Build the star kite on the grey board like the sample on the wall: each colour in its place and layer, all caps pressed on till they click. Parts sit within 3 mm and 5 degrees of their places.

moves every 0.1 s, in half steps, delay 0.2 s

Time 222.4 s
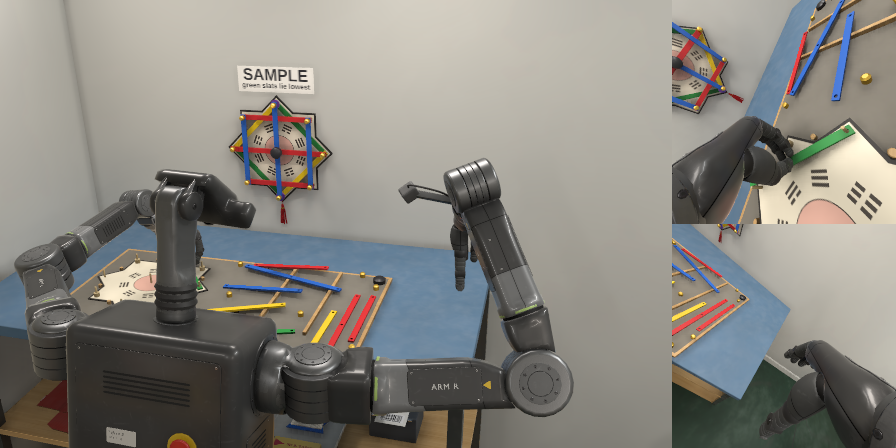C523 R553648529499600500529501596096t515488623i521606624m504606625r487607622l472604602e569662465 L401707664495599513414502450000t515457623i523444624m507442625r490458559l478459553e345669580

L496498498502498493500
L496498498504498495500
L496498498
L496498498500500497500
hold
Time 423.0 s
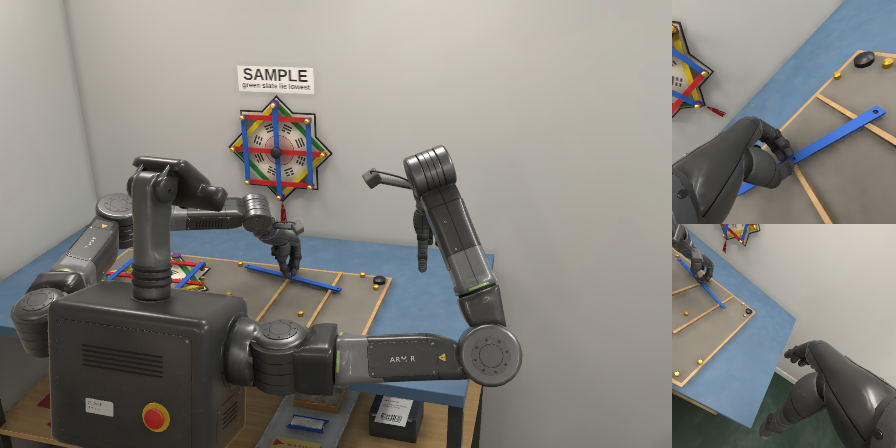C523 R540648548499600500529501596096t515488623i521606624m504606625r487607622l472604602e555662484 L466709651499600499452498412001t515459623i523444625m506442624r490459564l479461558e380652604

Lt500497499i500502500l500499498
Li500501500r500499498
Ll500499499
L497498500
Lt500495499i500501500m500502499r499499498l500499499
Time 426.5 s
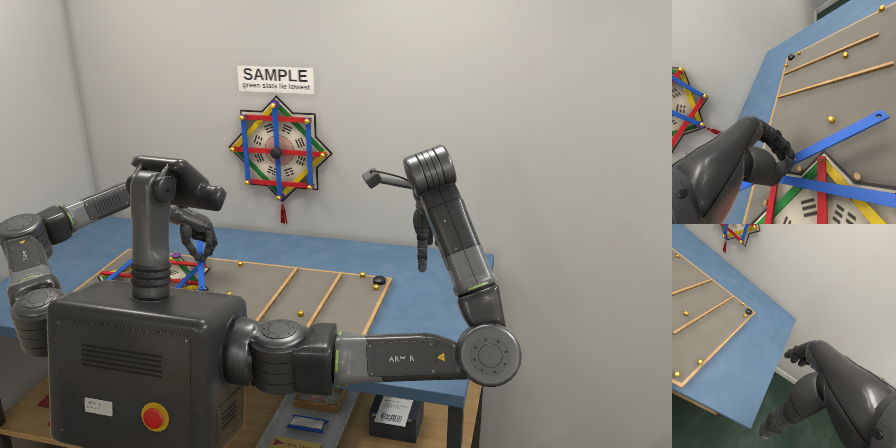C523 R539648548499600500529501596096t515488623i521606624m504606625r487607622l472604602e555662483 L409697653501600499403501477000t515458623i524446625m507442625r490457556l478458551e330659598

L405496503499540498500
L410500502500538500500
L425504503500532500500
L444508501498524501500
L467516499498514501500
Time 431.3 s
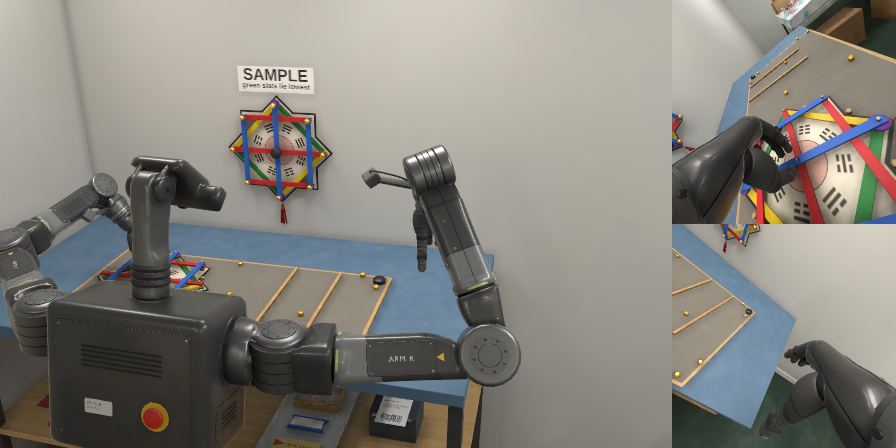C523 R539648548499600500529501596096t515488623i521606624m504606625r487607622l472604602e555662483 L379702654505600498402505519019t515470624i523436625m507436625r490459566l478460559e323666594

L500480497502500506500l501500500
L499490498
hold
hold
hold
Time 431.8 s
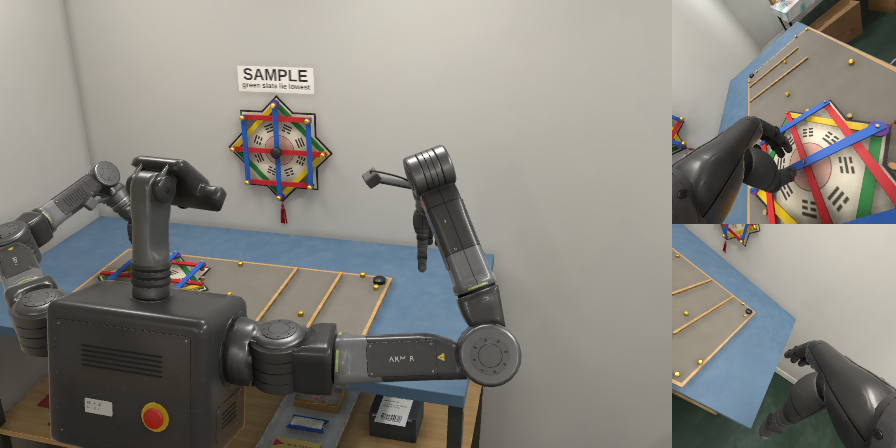C523 R539648548499600500529501596096t515488623i521606624m504606625r487607622l472604602e555662483 L379696654500600500402500519019t515470624i523436625m507436625r490459566l479461559e324662595

hold
L502500499
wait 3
B500497500
B501489500
B502476500
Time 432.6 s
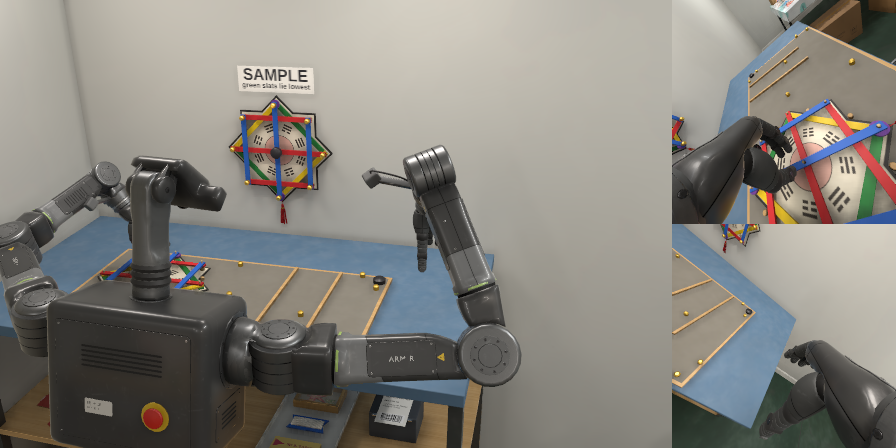C523 R539648548499600500529501596096t515488623i521606624m504606625r487607622l472604602e555662483 L380697654500600500402500519019t515470624i523436625m507436625r490459566l479461559e325662595

B503464500
L509494496 B504453500
B505446500
B505440501
B505439501
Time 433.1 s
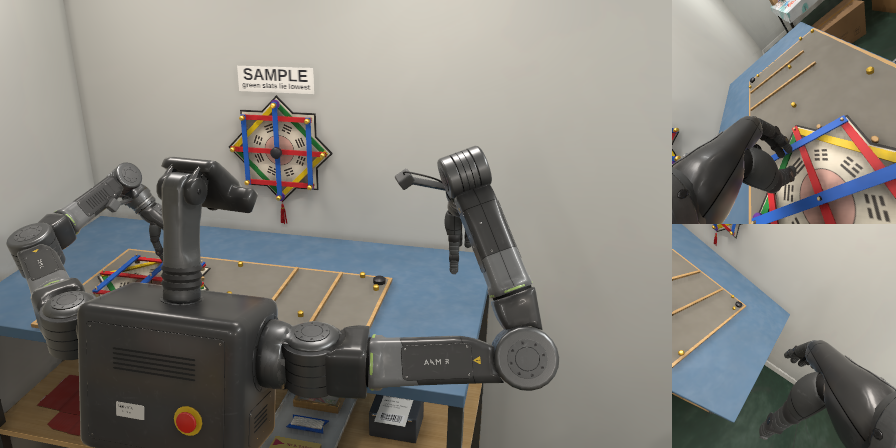C523 R559648543499600500529501596096t515488623i521606624m504606625r487607622l472604602e575662479 L400696650500600500402500519019t515470624i523436625m507436625r490459566l479461559e345662591

B505439500
B505442500
B504448500
B504456500
B503467500
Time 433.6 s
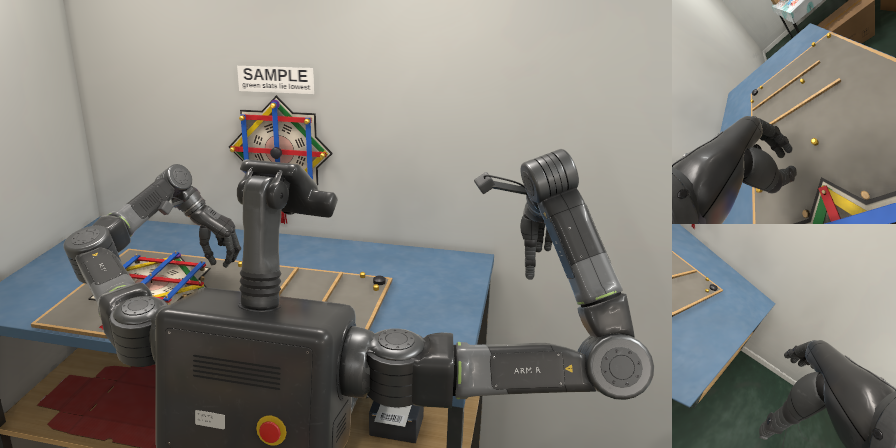C523 R588648537499600500529501596096t515488623i521606624m504606625r487607622l472604602e600662474 L428696644500600500402500519019t515470624i523436625m507436625r490459566l479461559e370662585

B502479500
hold
hold
hold
hold
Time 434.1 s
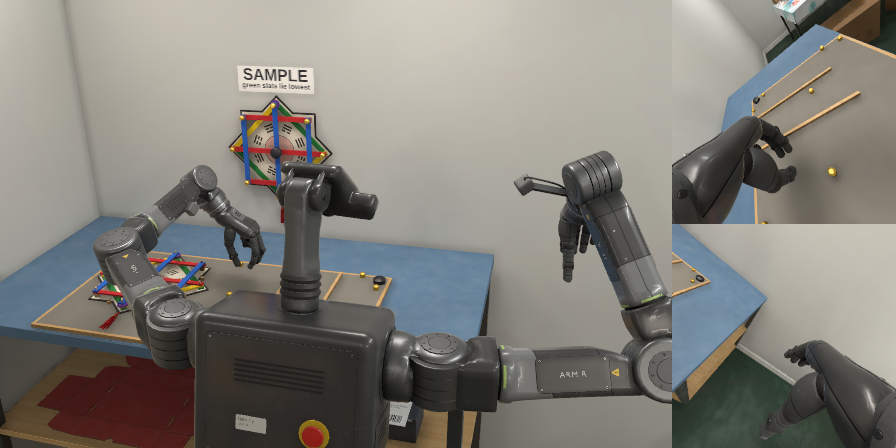C523 R600648535499600500529501596096t515488623i521606624m504606625r487607622l472604602e616662472 L440696641500600500402500519019t515470624i523436625m507436625r490459566l479461559e385662582

hold
hold
hold
hold
L512498499t500503500i500497500m500497500
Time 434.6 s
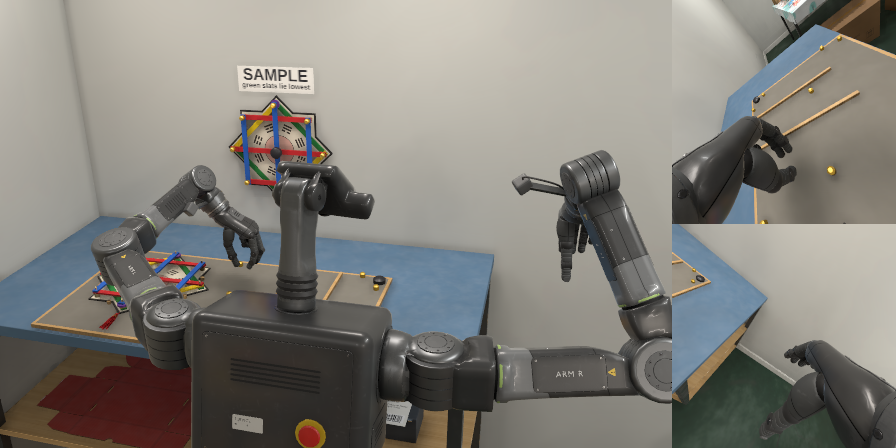C523 R600648535499600500529501596096t515488623i521606624m504606625r487607622l472604602e615662471 L440696641500600500402500519019t515470624i523436625m507436625r490459566l479461559e385662582

L532498499t500509500i500492500m500492500
L557500500500498500500t500512500i500489500m500489500
L576502502
L594502503
L604502503500498500500e562494527
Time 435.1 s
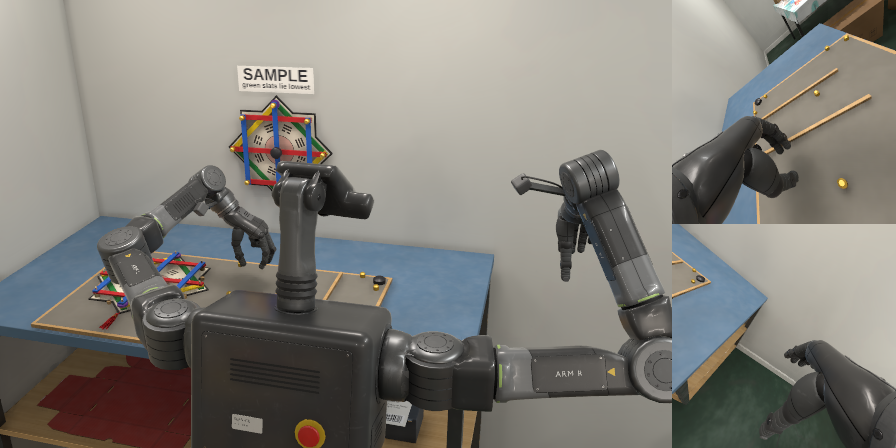C523 R600648535499600500529501596096t515488623i521606624m504606625r487607622l472604602e615662471 L448697642500600500402500518037t515479625i523427625m507427626r490459566l479461559e388662584

L610500504502496499500e566492526
L607500503e569494523
L607500503502498499500e578496522
L607502503502498499500e583496518
L610500504502496499500
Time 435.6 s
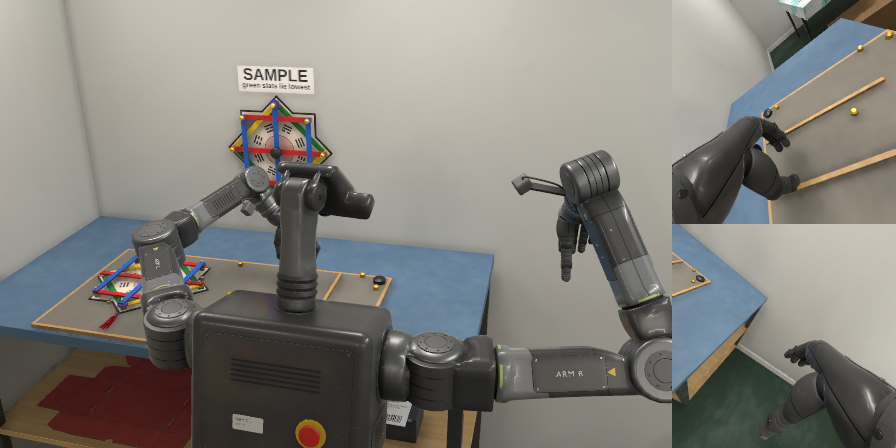C523 R600648535499600500529501596096t515488623i521606624m504606625r487607622l472604602e615662471 L475698643500600500401500516043t515482624i523425625m507424626r490459566l479461559e403662590

L607502503
L607502503500498500500
L608502502500498500500
L606500502502498499500
L595502505
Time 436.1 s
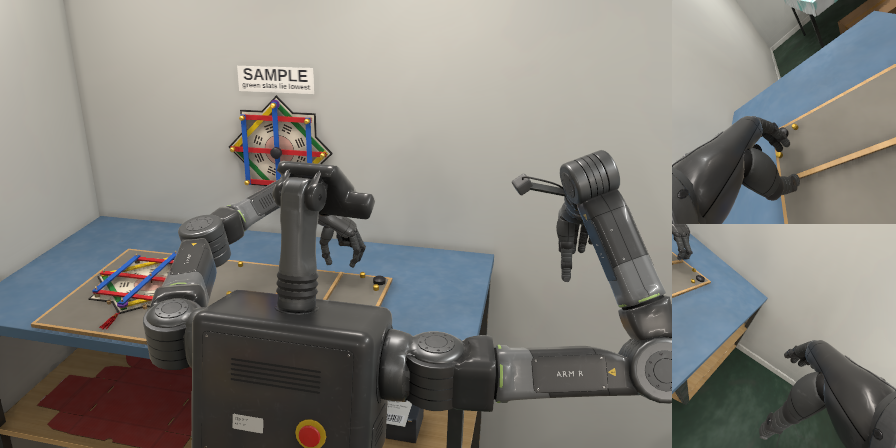C523 R600648535499600500529501596096t515488623i521606624m504606625r487607622l472604602e615662471 L506699645500600499401500514043t515482624i523425625m507424626r490459566l479461559e433661593

L577512503502498499500
L554522500
L527526500
L509522498
L497514500
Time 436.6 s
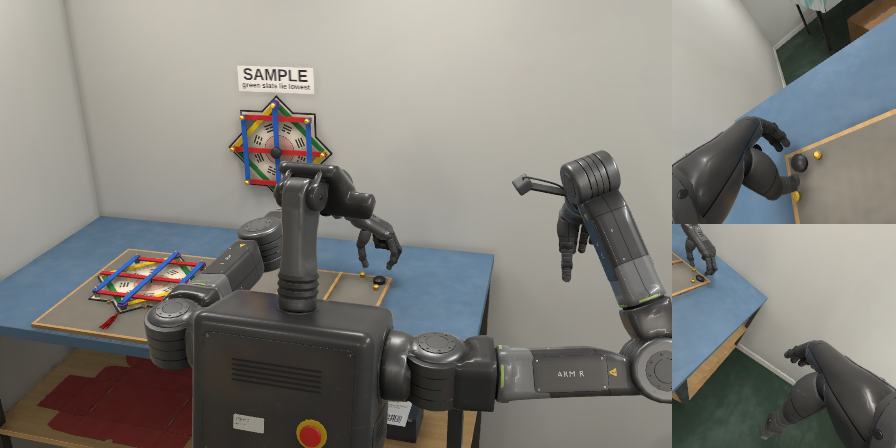C523 R600648535499600500529501596096t515488623i521606624m504606625r487607622l472604602e615662471 L523702645500600499401500513043t515482624i523425625m507424626r490459566l479461559e459660587

Le491506502
hold
hold
hold
L496498495
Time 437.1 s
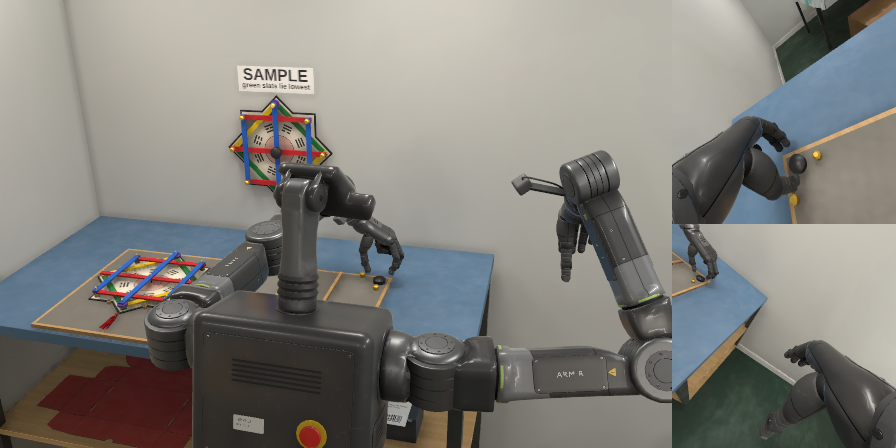C523 R600648535499600500529501596096t515488623i521606624m504606625r487607622l472604602e615662472 L524705646500600500401500513043t515482624i523425625m507424626r490459566l479461559e462661586

hold
L496504495
L499514496500498500500
L499522496e482514509
L496524495e482516509
L495520496e490514503
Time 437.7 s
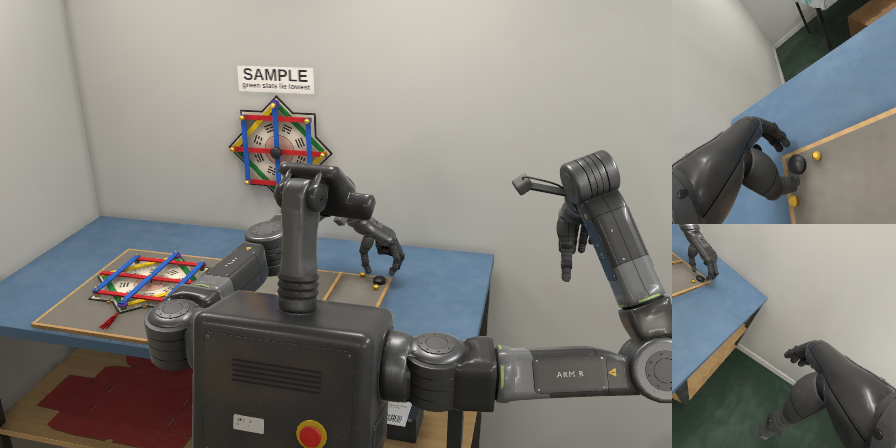C523 R600648535499600500529501596096t515488623i521606624m504606625r487607622l472604602e615662472 L524707645500600500401500512043t515482624i523425625m507424626r490459566l479461559e460663587

L496512495
L496508498
hold
hold
hold
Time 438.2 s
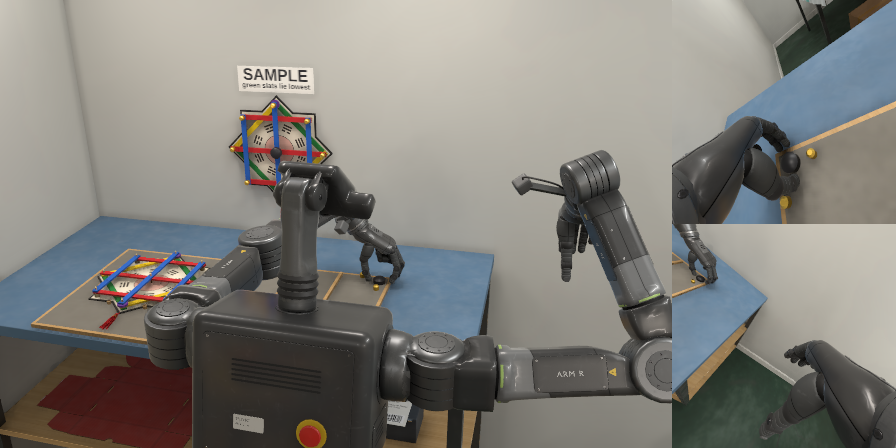C523 R600648535499600500529501596096t515488623i521606624m504606625r487607622l472604602e615662471 L524711645500600500401500512043t515482624i523425625m507424626r490459566l479461559e458665587

Lt500493500i500504500m500506500
hold
Li500504500m500501499
Lt500495500i500504500
Lt500495500i500504500
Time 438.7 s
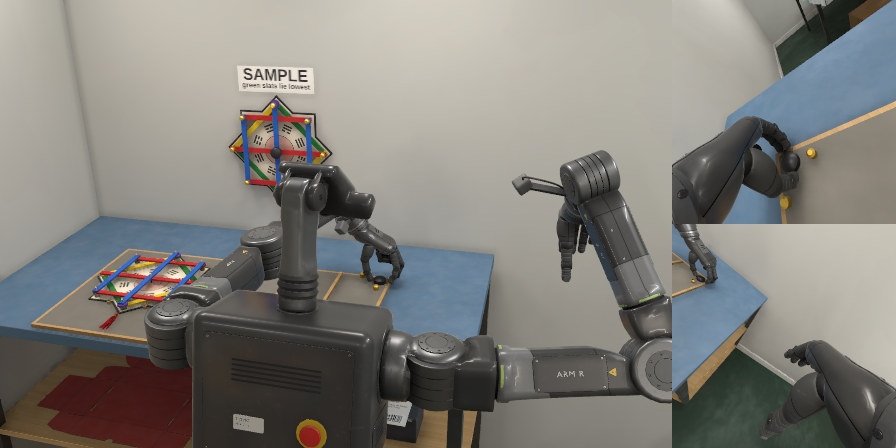C523 R600648535499600500529501596096t515488623i521606624m504606625r487607622l472604602e615662471 L524711645500600500401500512035t515477625i523428625m507426626r490459566l479461559e459665587

Li500504500
L498490497t500495499i500504500
L499476496t500497499i500501500
L499464496t500493498i500503499m500503500r500500499l500500499
L496462495t501495499m500502500r500500497l500500497
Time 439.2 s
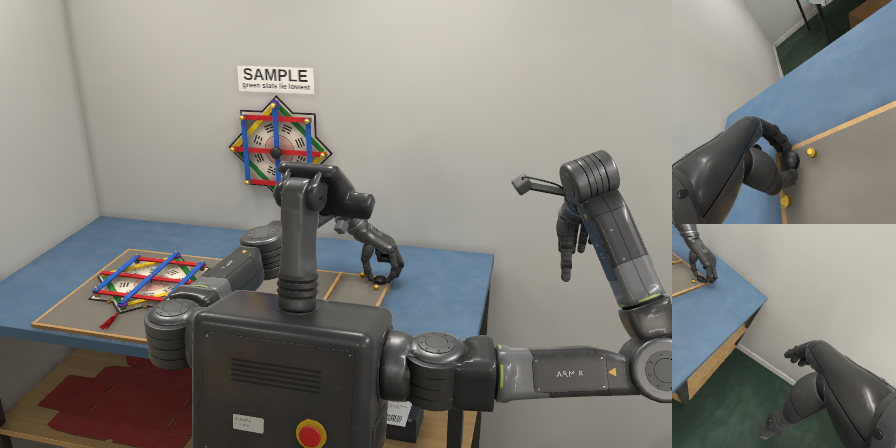C523 R600648535499600500529501596096t515488623i521606624m504606625r487607622l472604602e615662471 L524710646500600500401500512031t515474624i524432626m507425625r490459566l479461559e459664587

L496474495t501497499
L498484497t501498500r500500497
Lr500499498l500499498
Lr500499498
hold
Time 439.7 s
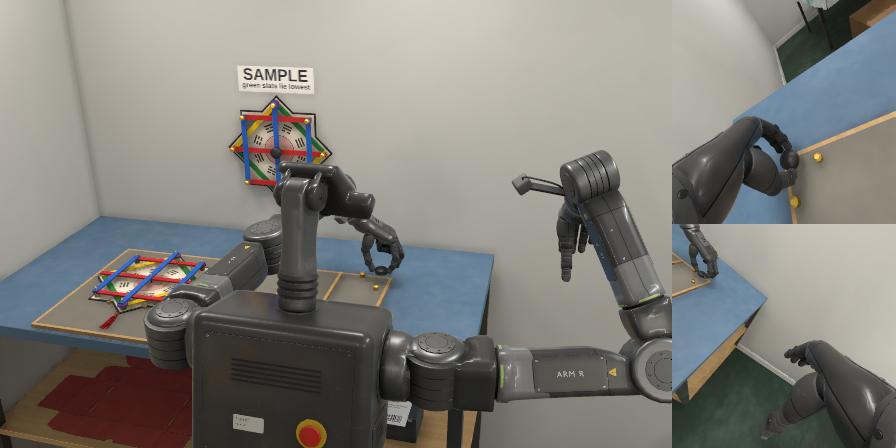C523 R600648535499600500529501596096t515488623i521606624m504606625r487607622l472604602e615662471 L524704645500600500401500512029t515474624i524432625m507427625r490459562l479461556e462661586

L495498496
Lt501496499
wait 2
L495484496
L492470496
L482468499500498500500
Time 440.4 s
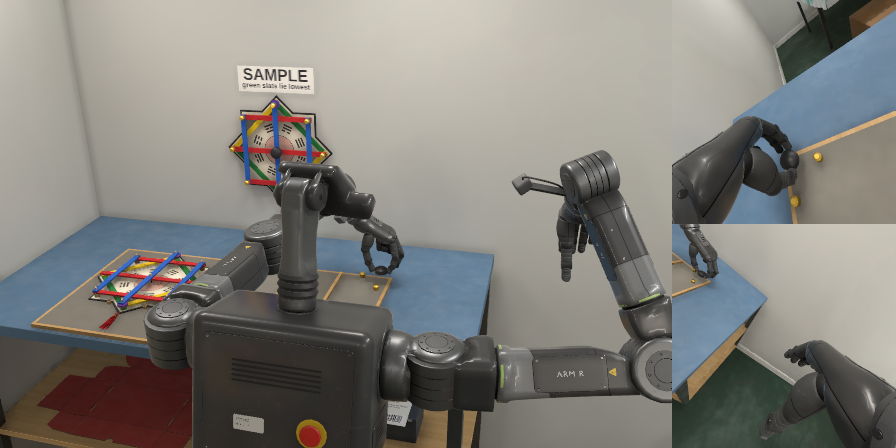C523 R600648535499600500529501596096t515488623i521606624m504606625r487607622l472604602e615662471 L524704645500600500401500512029t515473624i524431625m507427625r490459561l478460555e462661586

L469478498500496500500
L447488499500494500500
L424494498500492500500
L404496501500490500500
L392496502502488499500
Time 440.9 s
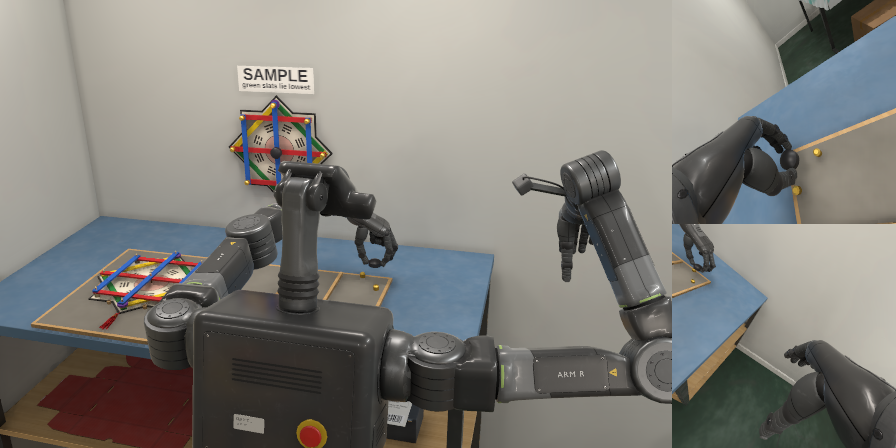C523 R600648535499600500529501596096t515488623i521606624m504606625r487607622l472604602e615662471 L519699646500600500400500510029t515473624i524431625m507427625r490459561l478460555e449660590

L390496502499486498500e382504502
L388498503499486498500e391502493
L388498503500488500500e402502488
L385498502500488500500e405506483
L388498503497488500500e413504477
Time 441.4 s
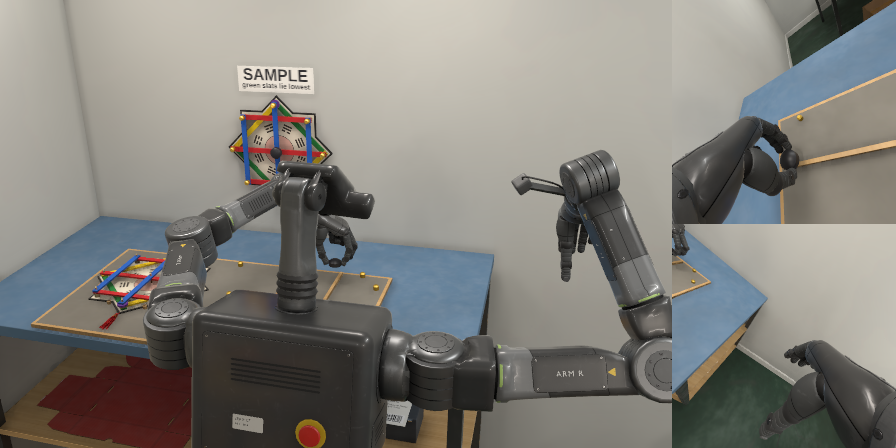C523 R600648535499600500529501596096t515488623i521606624m504606625r487607622l472604602e615662471 L493699647500600500400500499029t515473624i524431625m507427625r490459561l478460555e417661593

L386500504497486500500
L388498506500486500500
L386496504500486500500
L387498501500488500500
L388498503500488500500e441500467
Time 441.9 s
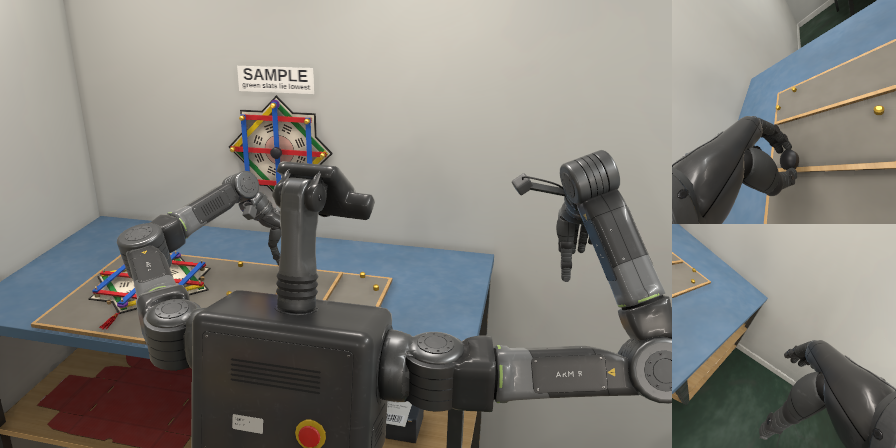C523 R600648535499600500529501596096t515488623i521606624m504606625r487607622l472604602e615662471 L462699648500600500401500486029t515473624i524431625m507427625r490459561l478460555e390663585

L388498506500486500500e445496466
L389496504500486500500
L386500504498486501500
L389498504498488501500
L389498504500488500500
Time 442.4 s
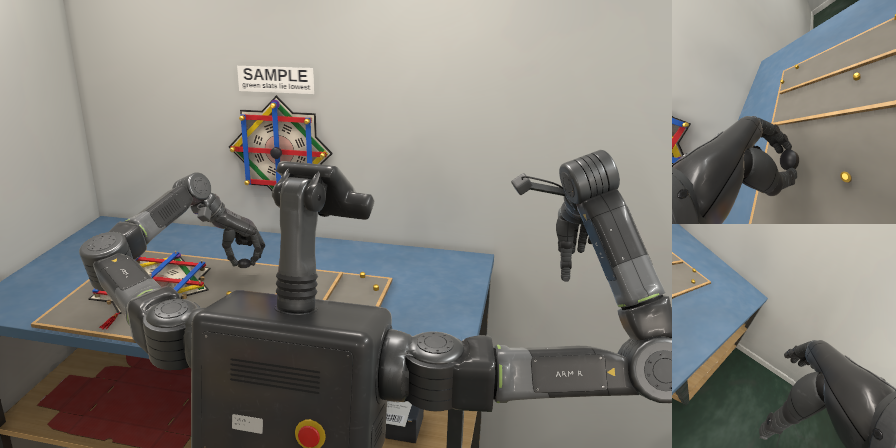C523 R600648535499600500529501596096t515488623i521606624m504606625r487607622l472604602e615662471 L433699649501600501403501474029t515473624i524431625m507427625r490459561l478460555e376664576

L388498503500486500500
L388498503500486500500e474494475
L388498503501486502500
L391496503501486502500
L394498504498488501500
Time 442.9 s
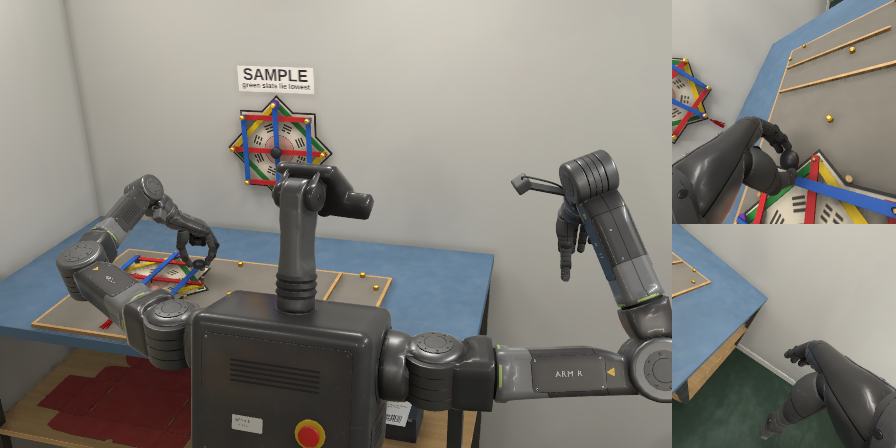C523 R600648535499600500529501596096t515488623i521606624m504606625r487607622l472604602e615662471 L405699651501600500407501463029t515473624i524431625m507427625r490459561l478460555e369664570

L405500503498490501500
L424504501500490500500
L446508500501492502500
L470514500
L490514500
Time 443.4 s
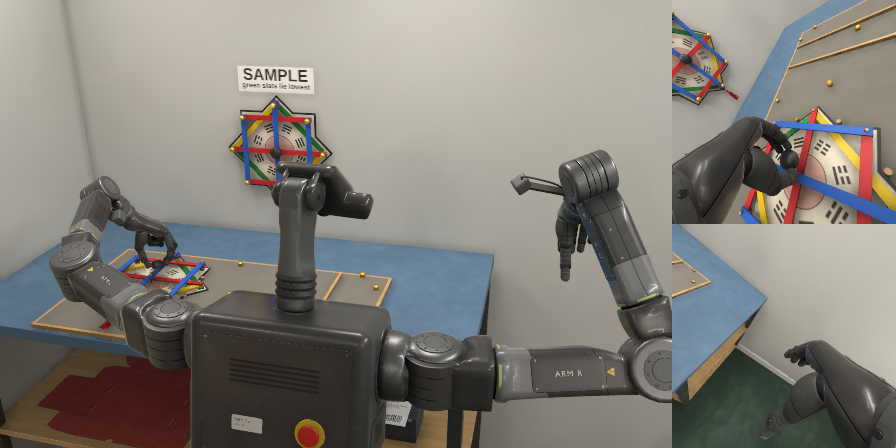C523 R600648535499600500529501596096t515488623i521606624m504606625r487607622l472604602e615662471 L383700652501600500411501454029t515473624i524431625m507427625r490459561l478460555e368664569

L499510498
hold
hold
hold
hold
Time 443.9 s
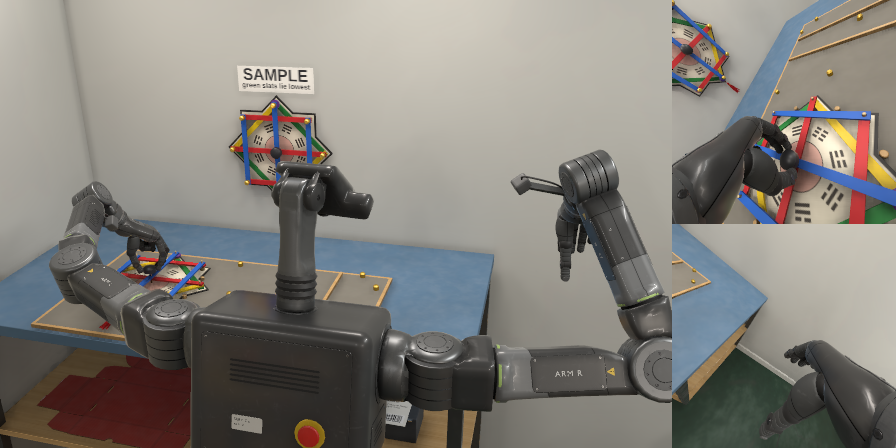C523 R600648535499600500529501596096t515488623i521606624m504606625r487607622l472604602e615662471 L379703652500600500412500453029t515473624i524431625m507427625r490459561l478460555e368665569

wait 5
L499498498
L499500498
L500504497
L500508497
L500508497
L500506500
L500504500
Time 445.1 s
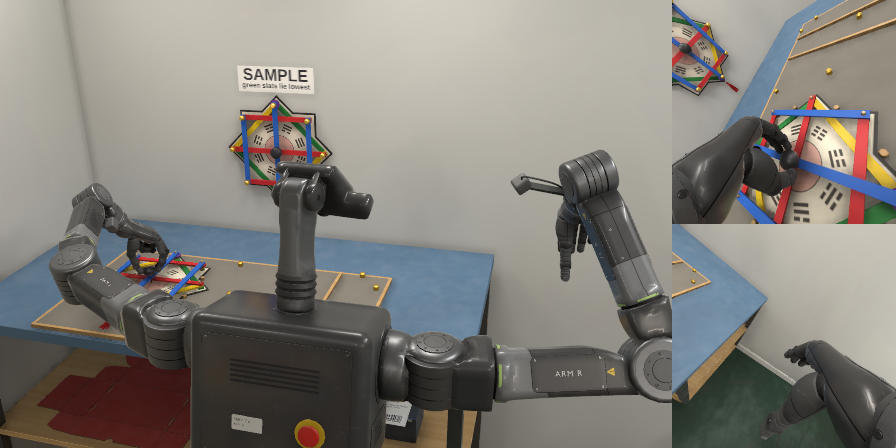C523 R600648535499600500529501596096t515488623i521606624m504606625r487607622l472604602e615662471 L379704652500600500412500453029t515473624i524432625m507427625r490459561l478460555e368666569

L499504498
L500500497
hold
hold
hold
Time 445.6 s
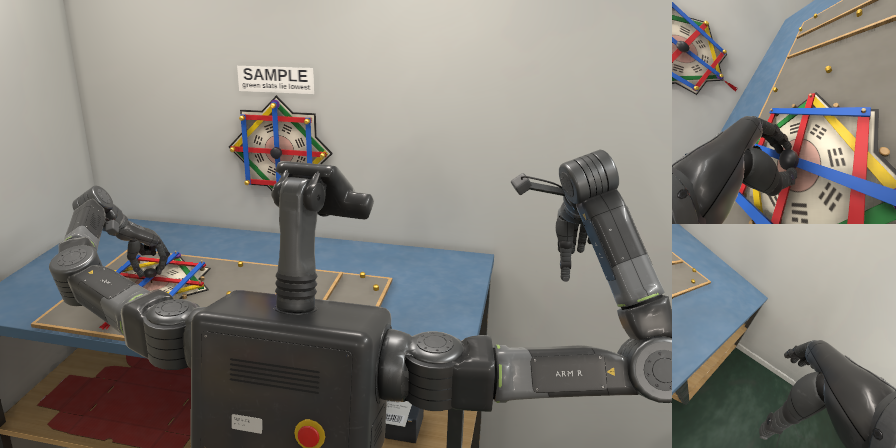C523 R600648535499600500529501596096t515488623i521606624m504606625r487607622l472604602e615662471 L379705652500600500412500453029t515473624i524431625m507427625r490459561l478460555e368666569

hold
Lt502493499i499506499m500502500r500500499
Lt503489498i498508498m500504499r500499498l500499498
L499502498r500500497
L500506497i499509498m500503499r500499497l500499498
L500508497t502488497i499510498m499503499l500499498
L500510497t502485496i499512497m499504499r500499498
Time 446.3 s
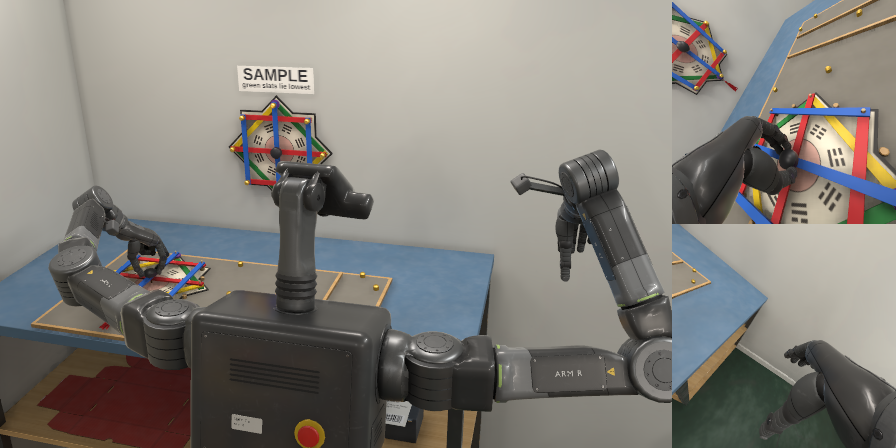C523 R600648535499600500529501596096t515488623i521606624m504606625r487607622l472604602e615662471 L379706652500600500412500453026t516472624i523431625m507430624r490458559l478459553e368666569

L499512498t502483495i498513497m500505499
L499514498t503480494i498514496m500505499
L499514498t503477493i498515496m500506499
Lt503475491i498516495m500507498r499499499
hold
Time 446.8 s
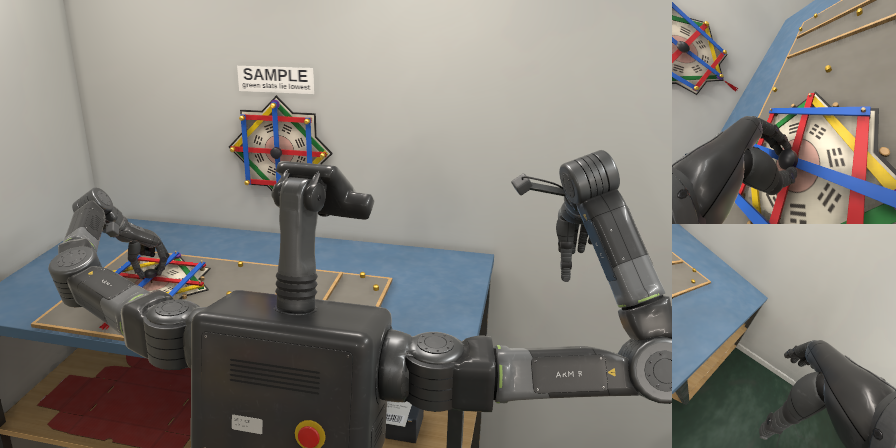C523 R600648535499600500529501596096t515488623i521606624m504606625r487607622l472604602e615662471 L379706652500600501412501453025t516472624i523432625m506432623r490457556l478458551e368667568

Lt503474491m500506499
hold
L497506500
L497496500
L499490498
L499486498
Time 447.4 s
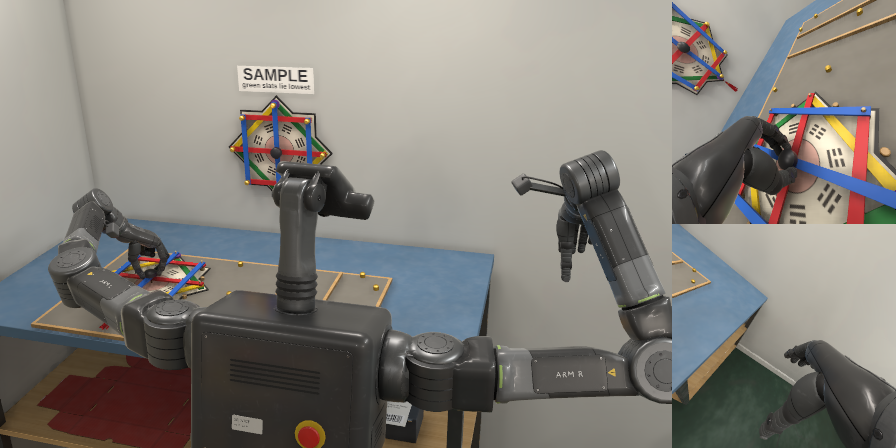C523 R600648535499600500529501596096t515488623i521606624m504606625r487607622l472604602e615662471 L379706652501600501412501453024t516472624i523433625m506433623r490457556l478458551e368667569

L499486498
hold
L500494497
hold
hold
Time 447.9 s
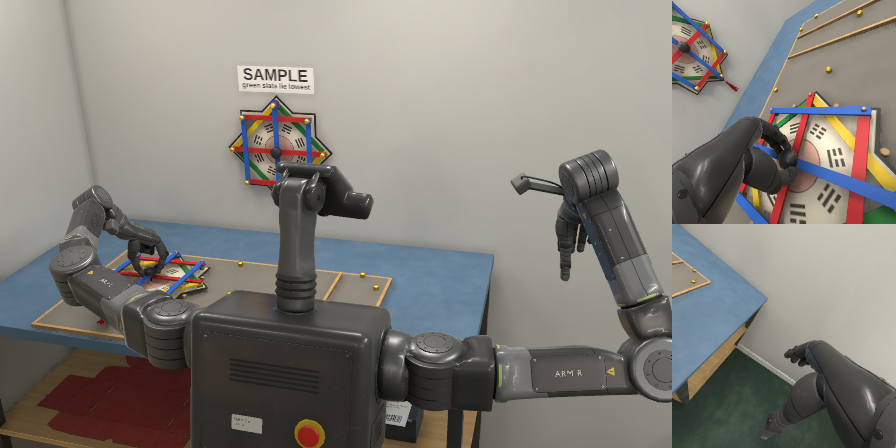C523 R600648535499600500529501596096t515488623i521606624m504606625r487607622l472604602e615662471 L379705652500600500412500453024t516471624i523432625m506432624r490457556l478458551e368666569

hold
L500500497t501479493i499513496m500504499
L500504497t501486496i499509498m500503500
Lt500495499i500503500m500501500
Lt500501500i499500500m500499500
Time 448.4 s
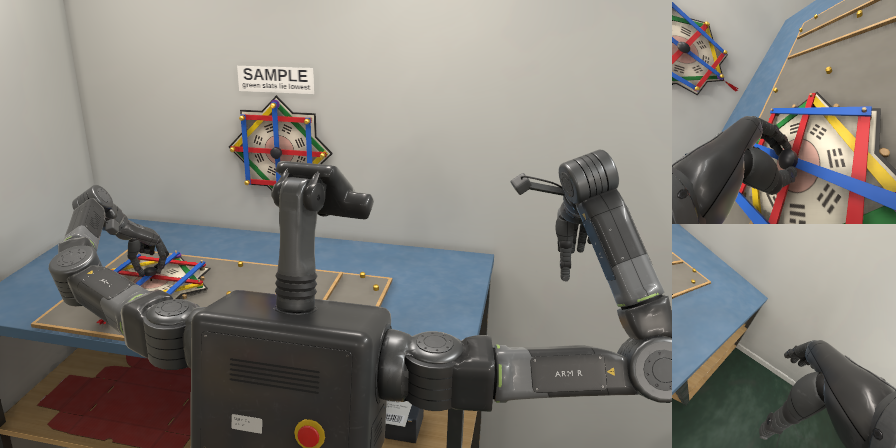C523 R600648535499600500529501596096t515488623i521606624m504606625r487607622l472604602e615662471 L379705652500600500412500453024t516471624i524432625m506432624r490457556l478458551e368666568

Lt500501500i500499500
Lt500501500i500499500m500498500
Lt500502500i500498500m500498500
Lt500507499i500495499m500494500r500501501l500501501
Lt500508500i500495500m500495501r500500503
Lt500506500i500497500m500497501r500501505l500501503
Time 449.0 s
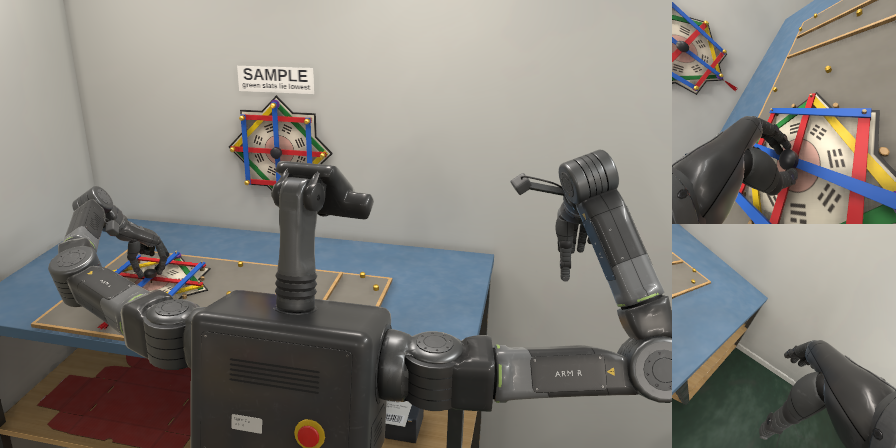C523 R600648535499600500529501596096t515488623i521606624m504606625r487607622l472604602e615662471 L379706652500600500412500453030t515474625i523429626m506429624r490457556l478458551e368666568

Lt500502500m500500501r501503505l501502506
L499496498r500502506
L499484498r500500503l500500503e502488503
L503472500t500497500i500503500m500503500r500500504l501500503
L515466504500498500500t500496500i500505500m500505500
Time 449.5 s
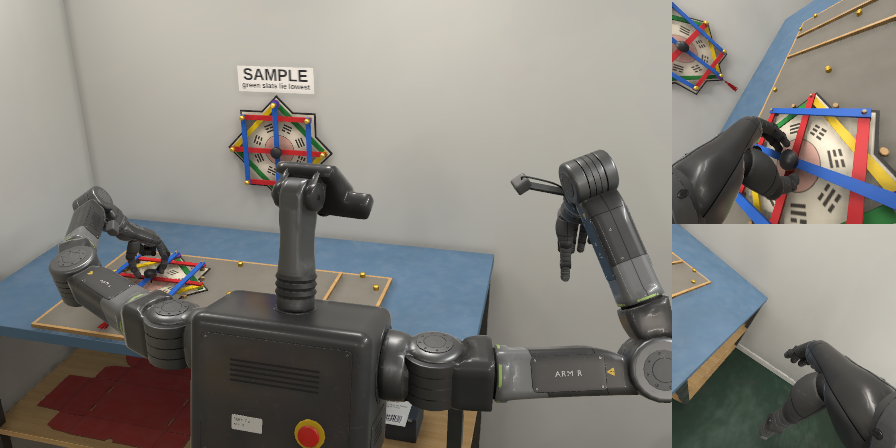C523 R600648535499600500529501596096t515488623i521606624m504606625r487607622l472604602e615662471 L379705652500600500412500453041t515481624i523425626m506425625r490460562l478461557e368666569

L532472509500496500500t500496500i500505500m500505500
L553482518500492500500t500496500i500505500m500505500
L573492528500490500500t500497500i500505500m500504500
L586496533500488500500t500497500m500503500
L594498537500488500500t499499500i500501500m501500500
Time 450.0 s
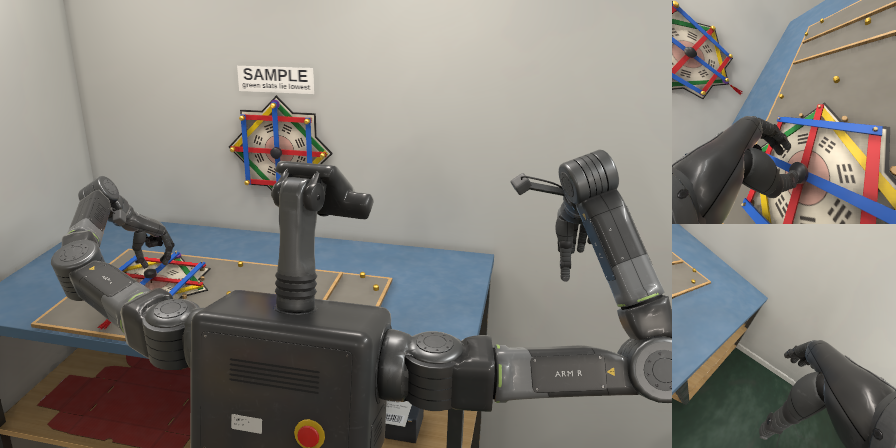C523 R600648535500600500529501596096t515488623i521606624m504606625r487607622l472604602e615662471 L386699655500600500414500450029t516476624i523431626m506432625r490460566l479461560e370664571

L598498539500486500500t500496499i500502499m500502499r500500499l500500499e537494530
L600498538502486499500t500499500i500501500m500501500r499500500e539492533
L597496538502486499500t500498500i500502500r500500499e544492532
L597496538502486499500t500495499i500503499m500503499r500500499l500500499
L592496537501486502500t500499500i500499500m500499500r500500501l500500501
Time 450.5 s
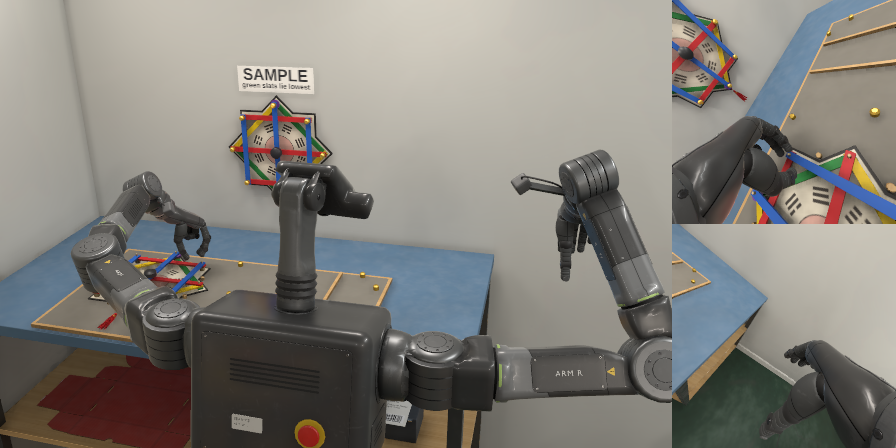C523 R600648535499600500529501596096t515488623i521606624m504606625r487607622l472604602e615662471 L411700665500600500420500440023t515473624i523435625m506434625r490460566l479461559e380662579

L584500533501488502500m500499500r500500501l500500501
L565514524502492499500
L545526517502494499500
L520528507
L507524502
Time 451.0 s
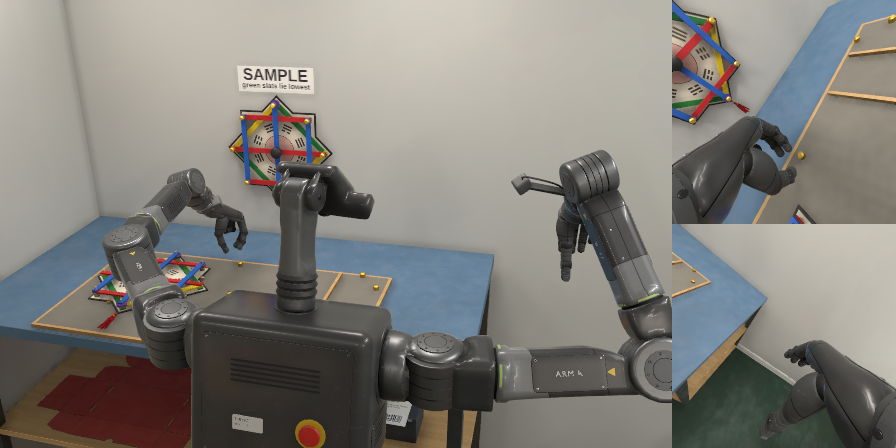C523 R600648535499600500529501596096t515488623i521606624m504606625r487607622l472604602e615662471 L431702673500600500426500433022t515471624i523434625m506434625r490460566l479461560e392663586

L502514499
hold
hold
L498498497
hold
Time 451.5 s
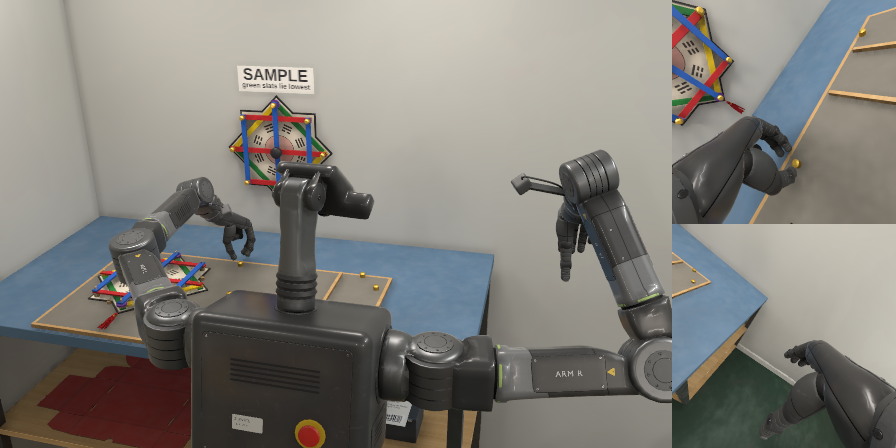C523 R600648535499600500529501596096t515488623i521606624m504606625r487607622l472604602e615662471 L433706674500600500427500432022t515472624i523434625m506434625r490460566l479461560e392664586

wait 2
L500506497
L499514496
L499520496
L499520498
L499516498
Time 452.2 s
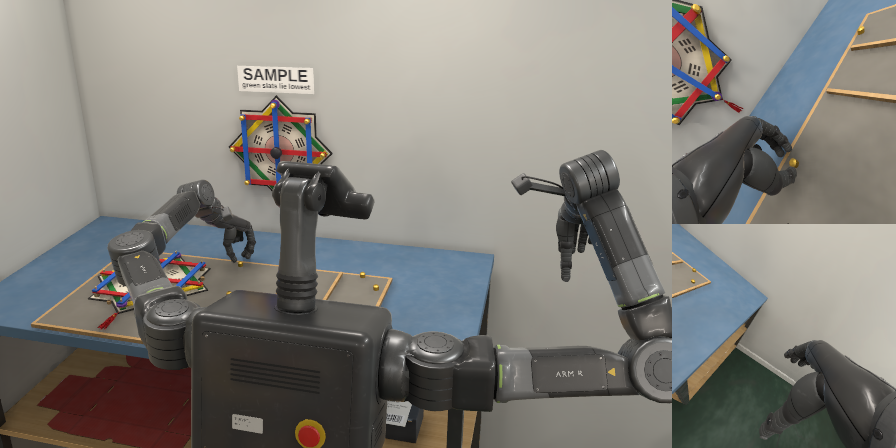C523 R600648535499600500529501596096t515488623i521606624m504606625r487607622l472604602e615662471 L433708674500600500427500432022t515472624i523434625m506434625r490460566l479461560e391665586

L499512498
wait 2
Lt500499500i500502500m500502500
Lt500496500i500505500m500504500
hold
Li500506500m500504501
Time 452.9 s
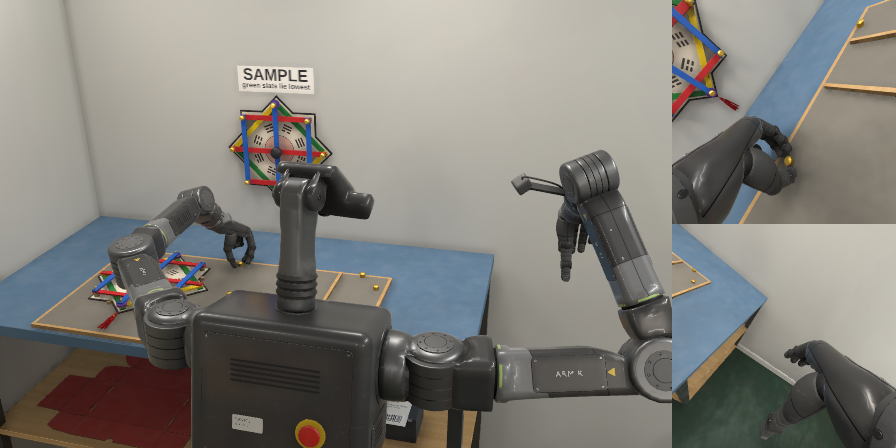C523 R600648535499600500529501596096t515488623i521606624m504606625r487607622l472604602e615662471 L433711674500600500427500432022t515472624i523434625m506434625r490460566l479461560e391667585

L499496498t500497501i500506500m500504501
L499484498i500506499m500505500
L499470498t500496500i500507499m500506499e504480502
L499462498t500494500i500506500m500506500
L499466498t500499499i500499500m500505500
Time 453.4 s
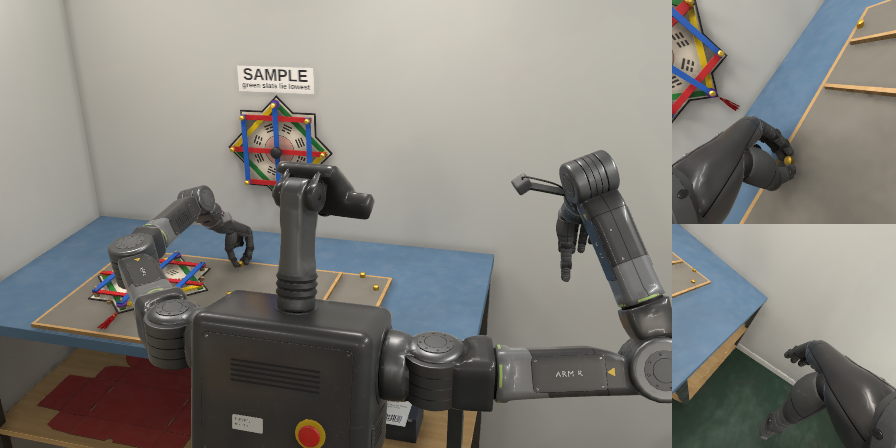C523 R600648535499600500529501596096t515488623i521606624m504606625r487607622l472604602e615662471 L433710674500600500427500432009t515467625i524442625m506442626r490460566l479461560e391666586

L500480497t500494498i499501499m500501499r500500499l500500499
L499490498t501492497i499502498m500501497r500500497l500500497
Lt500493498m500500498
Lt500495499m500502499r500500497
Lr500499498l501499498
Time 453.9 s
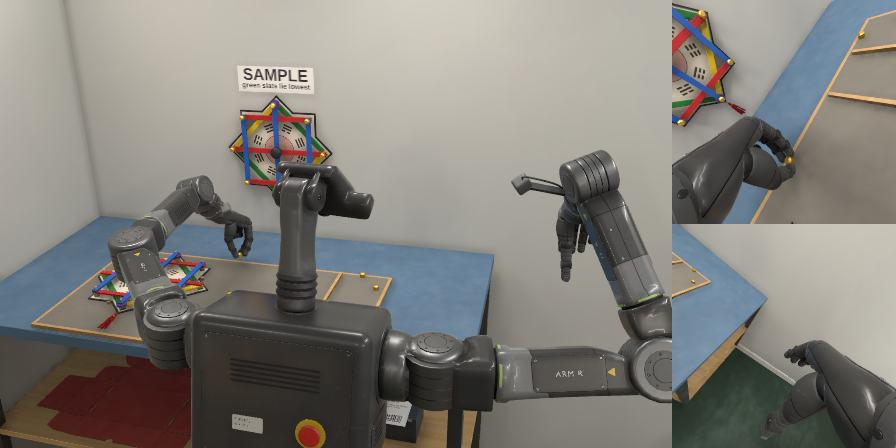C523 R600648535499600500529501596096t515488623i521606624m504606625r487607622l472604602e615662471 L433705674500600500427500432007t515466624i524443625m506444625r490460565l478461559e392663586

Lr500499498
hold
L499490498
L499478498
L492470496
